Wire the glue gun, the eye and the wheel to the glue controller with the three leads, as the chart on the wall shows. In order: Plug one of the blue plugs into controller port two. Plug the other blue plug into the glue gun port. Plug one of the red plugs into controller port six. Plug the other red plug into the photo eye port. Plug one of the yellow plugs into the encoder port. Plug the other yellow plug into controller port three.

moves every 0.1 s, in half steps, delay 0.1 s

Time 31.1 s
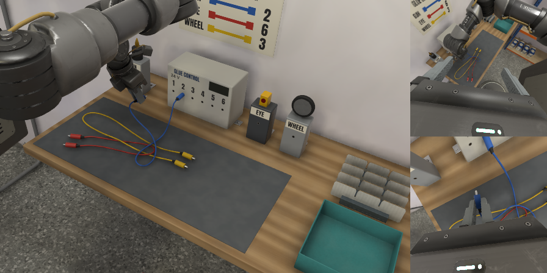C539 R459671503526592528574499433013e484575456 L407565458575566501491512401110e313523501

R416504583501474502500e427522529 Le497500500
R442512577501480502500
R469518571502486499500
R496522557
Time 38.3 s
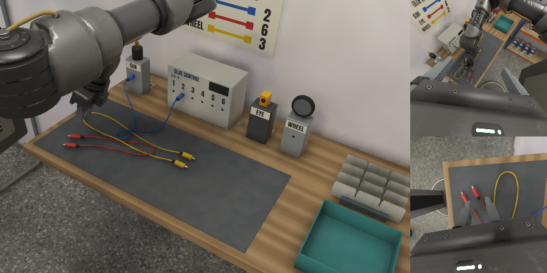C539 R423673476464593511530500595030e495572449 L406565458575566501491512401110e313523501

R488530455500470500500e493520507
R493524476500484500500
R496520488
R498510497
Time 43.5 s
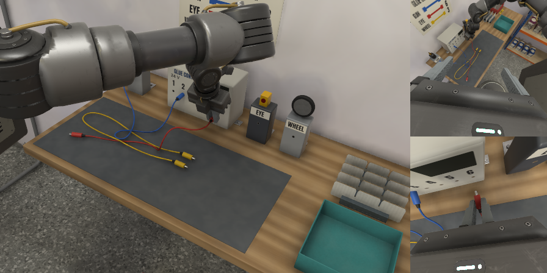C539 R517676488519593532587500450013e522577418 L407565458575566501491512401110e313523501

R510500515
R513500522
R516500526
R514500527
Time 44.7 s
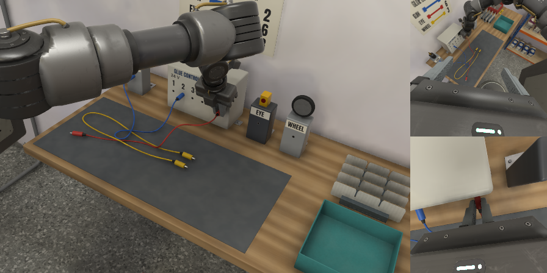C539 R522676496518593531587500450013e519578424 L406565457575566501491512401110e313523501

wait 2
R508500511
R505500507
R501500502
R498500497
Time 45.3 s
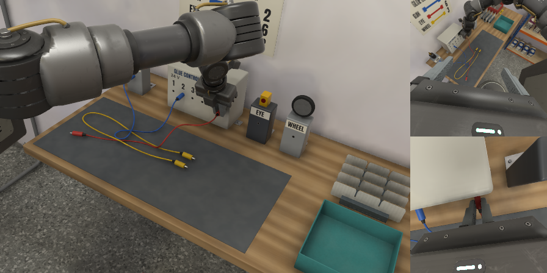C539 R522676496519593531586500450013e519578424 L406565457575566501491512401110e313523501

hold
hold
hold
R498498497500498500513
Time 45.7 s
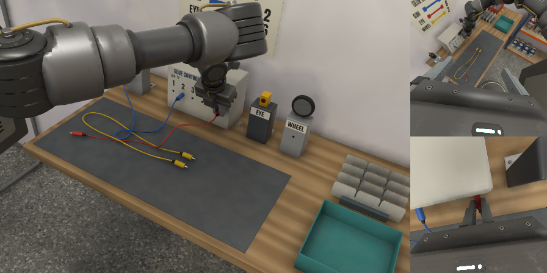C539 R522676496519593533586500449013e520578423 L407565458575566501491512401110e313523501

Re500494500
hold
hold
hold
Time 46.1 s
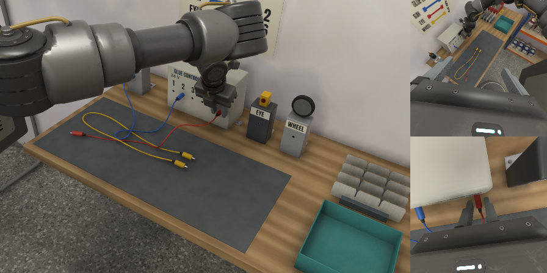C539 R522676496519593533587500450026e520577423 L407565458575566501491512401110e313522501

hold
hold
hold
R500500500
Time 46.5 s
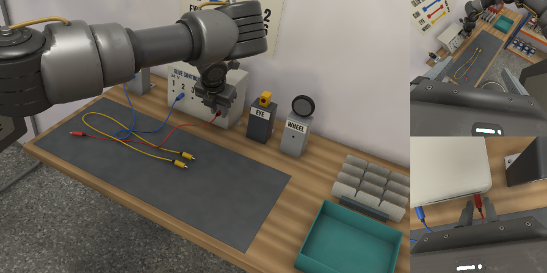C539 R522676496519593533587500450026e520577423 L407565458575566501491512401110e313522501

hold
hold
R498492497
R493482493500500500504
R478470489500492500500
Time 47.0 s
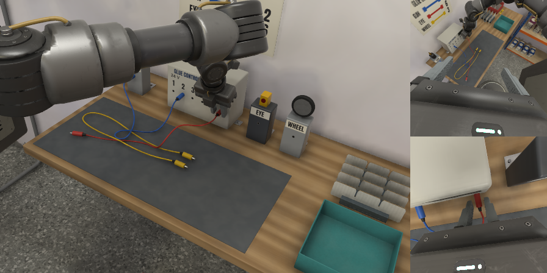C539 R521675495519593533587500450026e520577422 L407565458575566501491512401110e313522501

R458466485500480500500
R431472485500464500500
R408482484500448500500
R388494486498436501500
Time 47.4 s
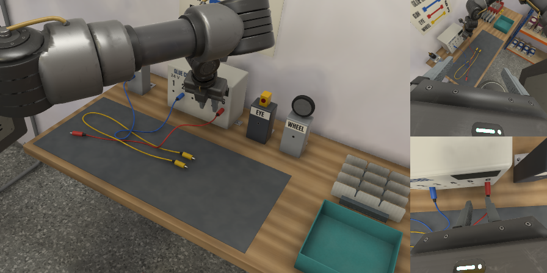C539 R511669492513592536594499467030e522573419 L407565458575566501491512401110e313522501

R376502487498428501500e494496512
R370508488501426502500e488496521
R368508485501424502500
R369508484500424500500
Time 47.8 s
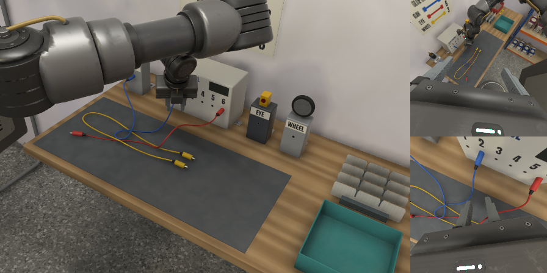C539 R485670490494592538599500517030e521571421 L407565458575566501491512401110e313522501

R365508482498420501500
R366508484498422501500
R370508481500424503500
R373508482501424502500e444500563
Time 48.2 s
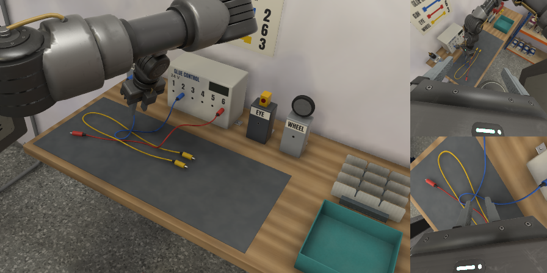C539 R461671487477593530579500562030e514572430 L407565458575566501491512401110e313522501

R374508481500426500500
R381510480500430500500
R394516484498440501500
R418524487498454501500
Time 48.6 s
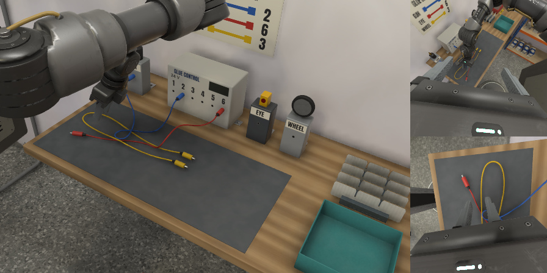C539 R433674482464593512532500595030e501573444 L406565458575566501491512401110e313522501

R442530490501468502500
R468526493501484502500
R488520496
R497510500
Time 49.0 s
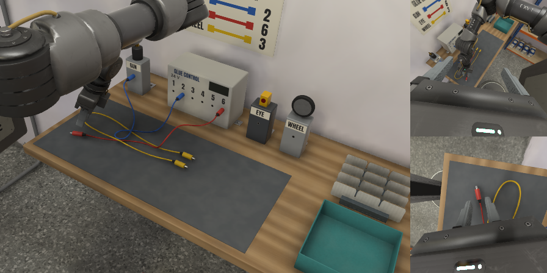C539 R422679481462592505512500599030e492577451 L406565458575566501491512401110e313522501

hold
hold
hold
R497514500
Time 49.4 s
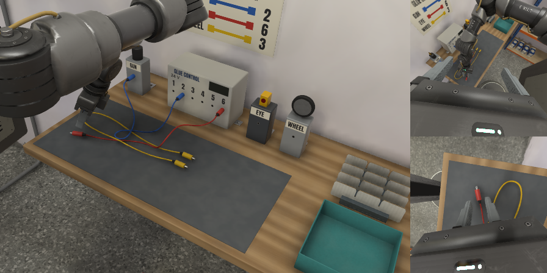C539 R422680481462592505513500599030e491578451 L406565458575566501491512401110e313523501

R492532499
R486548500
R482554503
R484540501
